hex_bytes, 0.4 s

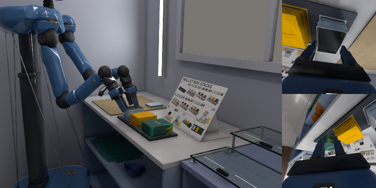R -87 385 1395, 48 88 -8, 17 0 99, 32. L -43 416 1608, 28 95 13, -45 1 89, 78. Base. Camera 513, 0 21 98, 100 -1 0

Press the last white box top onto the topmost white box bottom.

800800800800800800A896678D76C680C7E87FF005800800800
